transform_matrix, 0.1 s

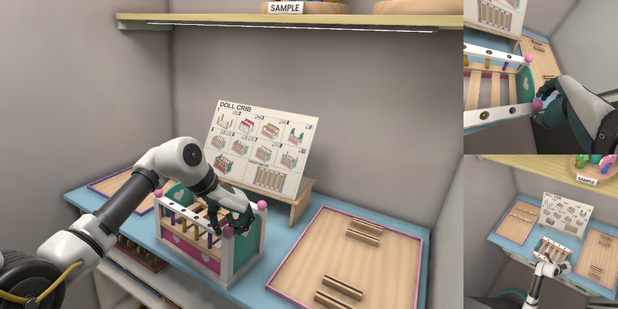R 503 -395 178, 0 0 -100, 67 -74 0, 32, tips 15 24 124, 24 70 126, 6 70 125, -10 40 66, -21 39 60. Base. Camera 14 -633 601, 83 40 -40, 45 -89 3
matrix: 0.743 0.669 -0.003 0.503 0.669 -0.743 0.001 -0.395 -0.001 -0.003 -1.000 0.178; gripper: 0.032; thumb: 0.015 0.024 0.124; index: 0.024 0.070 0.126; middle: 0.006 0.070 0.125; ring: -0.010 0.040 0.066; little: -0.021 0.039 0.060
base: 0.000 0.000 0.000

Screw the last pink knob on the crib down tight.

matrix: 0.668 0.744 0.002 0.503 0.744 -0.668 0.001 -0.395 0.003 0.001 -1.000 0.178; gripper: 0.031; index: 0.024 0.070 0.125; middle: 0.006 0.071 0.125; ring: -0.010 0.040 0.067
